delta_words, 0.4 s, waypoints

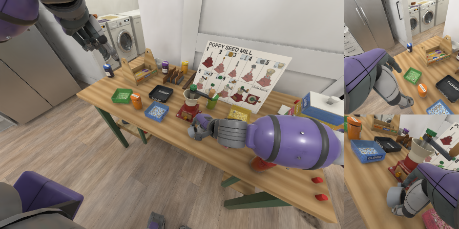R 103 444 283, -19 98 8, -5 -9 99, 26, tips 16 18 124, 17 75 126, 7 45 63, -10 43 56. L -198 143 371, 22 94 27, 77 0 -64, 44, tips 15 -6 124, 15 -87 125, 6 -44 74, -10 -40 66. Base. Head 18 49. Camera 501, 0 76 65, 100 0 0

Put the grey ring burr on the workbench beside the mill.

R left 12 up 1 away 5 tipnear 3 cw 8 tipleft 16 close 15t503529492i502472492m500500500r500500500 L right 0 open 1t500501500i500500500m500500501r499500500 B500500500
